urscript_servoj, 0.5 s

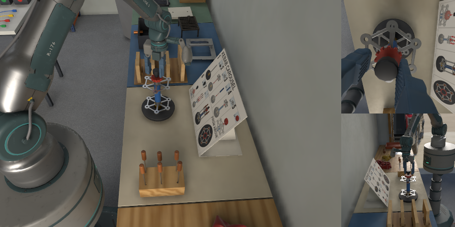R joints -30 44 94 -1 41 162, 545 294 242, 1 0 -100, 75 -67 1, 43. Torso joints 375. Base. Camera 221 -485 944, 29 59 -75, 90 -43 1
servoj([-0.5227, 0.7671, 1.6484, -0.0106, 0.7196, 2.8306])
rq_move(133)
set_torso([0.375])
set_base([0.000, 0.000, 0.0000])

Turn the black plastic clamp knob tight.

servoj([-0.5363, 0.7870, 1.6073, -0.0083, 0.7316, 2.0343])
set_base([0.000, 0.000, -0.0002])
